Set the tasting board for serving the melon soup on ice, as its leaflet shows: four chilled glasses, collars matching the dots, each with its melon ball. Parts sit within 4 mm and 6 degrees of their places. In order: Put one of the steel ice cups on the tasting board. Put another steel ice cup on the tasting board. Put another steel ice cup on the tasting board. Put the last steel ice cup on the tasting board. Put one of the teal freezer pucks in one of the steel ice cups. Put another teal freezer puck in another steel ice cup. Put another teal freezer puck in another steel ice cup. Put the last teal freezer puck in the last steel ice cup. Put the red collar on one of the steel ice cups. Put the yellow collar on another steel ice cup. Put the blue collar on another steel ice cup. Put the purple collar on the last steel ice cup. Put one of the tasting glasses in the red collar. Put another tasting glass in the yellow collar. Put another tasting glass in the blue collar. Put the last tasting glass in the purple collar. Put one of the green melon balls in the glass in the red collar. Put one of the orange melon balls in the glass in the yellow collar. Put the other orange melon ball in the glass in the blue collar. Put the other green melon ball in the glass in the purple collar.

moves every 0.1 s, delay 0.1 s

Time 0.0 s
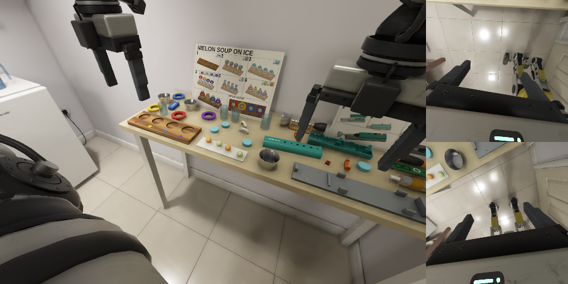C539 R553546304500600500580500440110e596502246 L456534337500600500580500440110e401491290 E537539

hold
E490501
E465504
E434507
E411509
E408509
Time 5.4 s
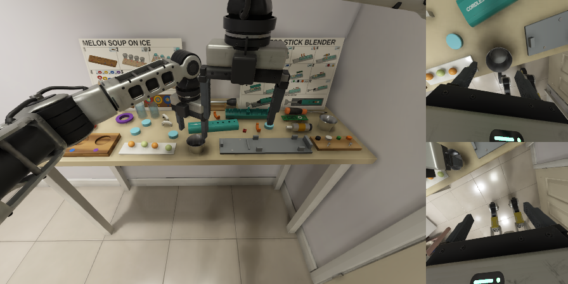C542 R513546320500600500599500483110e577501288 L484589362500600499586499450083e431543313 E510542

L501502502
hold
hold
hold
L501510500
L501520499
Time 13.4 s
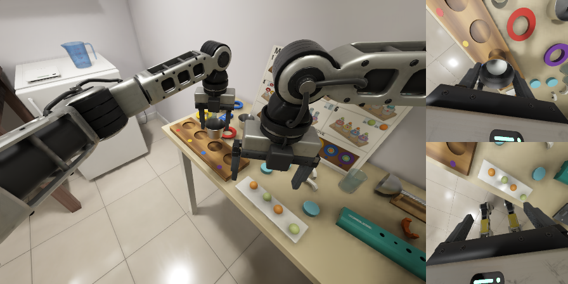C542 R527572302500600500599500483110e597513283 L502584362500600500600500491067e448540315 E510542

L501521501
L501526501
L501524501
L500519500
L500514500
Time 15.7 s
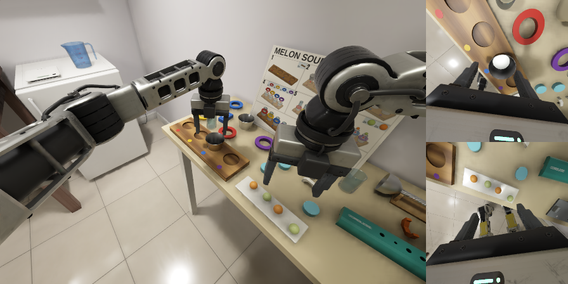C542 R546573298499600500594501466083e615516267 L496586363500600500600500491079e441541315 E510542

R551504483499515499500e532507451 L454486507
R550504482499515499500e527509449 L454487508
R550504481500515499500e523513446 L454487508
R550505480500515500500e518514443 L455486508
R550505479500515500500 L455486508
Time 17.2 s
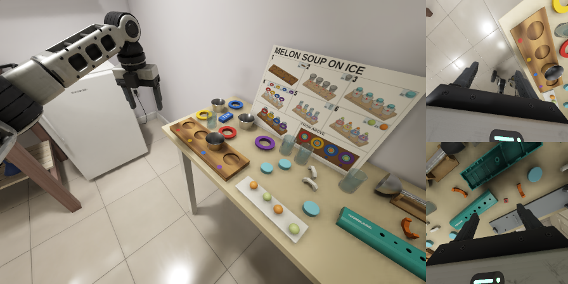C542 R625581258499600500533500406083e621539186 L447571371500600500600500491079e415534309 E510542

R540505464500516500500e484495475
R539504463499515500500e485497478
R538504462499515499500e486501482
R537504461500516499500e487503485
R535504460500516499500e489502488
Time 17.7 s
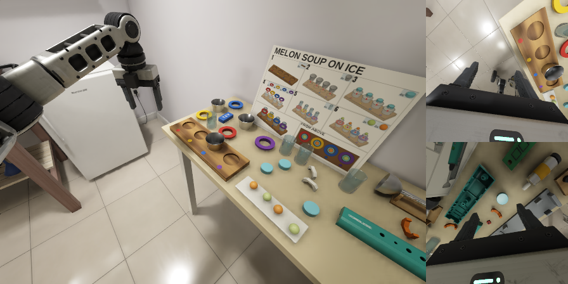C542 R645583240500600500507500400083e614538176 L447571371500600500600500491079e415533309 E510542

R534505459500515499500e490501489
R533505458500515500500e493502493
R532504458500515500500
R531504457499515499500
R530504456499514499500
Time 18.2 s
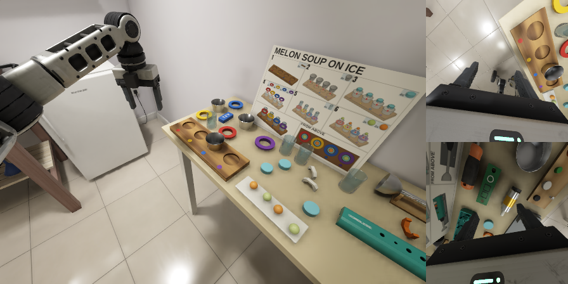C542 R665586215499600501475500403083e609538170 L447571371500600500600500491079e415533309 E510542

R529505456499514500500e500500501
R525506460500513500500e502503503
R521507466500511499500
R515506475499508499500
R510505484499505500500
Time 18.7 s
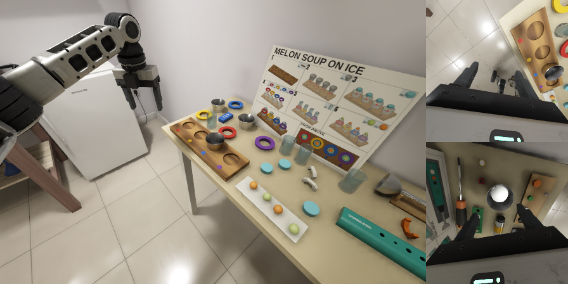C542 R679589193500600500452500412083e610538171 L447571371500600500600500491079e415533309 E510542

R505503493
hold
R500500500
hold
hold
hold
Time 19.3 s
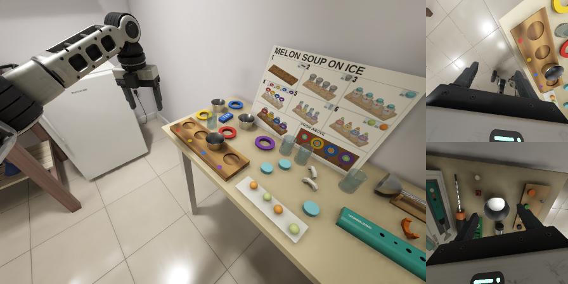C542 R681590190500600500450500414083e611538172 L447571371500600500600500491079e415533309 E510542

R497509503
R495518506
R497521505
R498520502
R499516500e497509500
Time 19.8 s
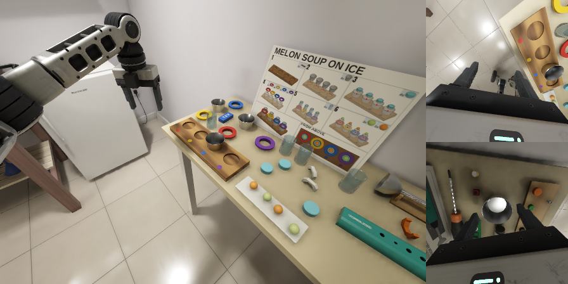C542 R679597192500600500450499414083e610540172 L447571371500600500600500491079e415533309 E510542

R500511500500500499500
R500506500
R500502500
hold
R500500500500500500477
hold
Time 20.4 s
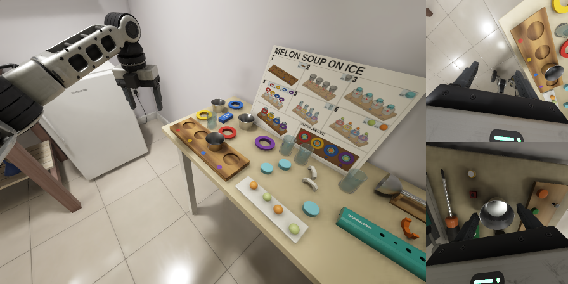C542 R679602192500600500450500414083e610543172 L447571371500600500600500491079e415533309 E510542

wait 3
R500500500500500500492
hold
hold
R500487500
R500474501
R496463507
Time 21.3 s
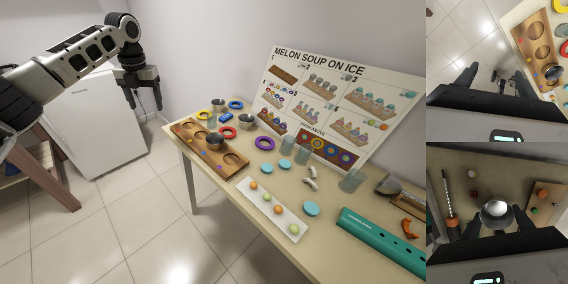C542 R679598192500600500450500414067e610540171 L447571371500600500600500491079e415533309 E510542

R492459515e500490498
R484467528
R478479539
R474489544e499490498
R472495545
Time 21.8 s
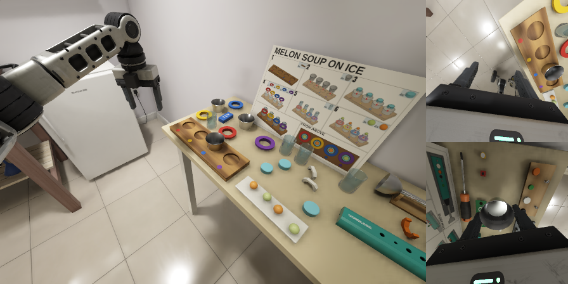C542 R671581206501600499450500414067e609535170 L447571371500600500600500491079e415533309 E510542

R470499545
R469500545
R468500544
R467500543e509504510
R466500542
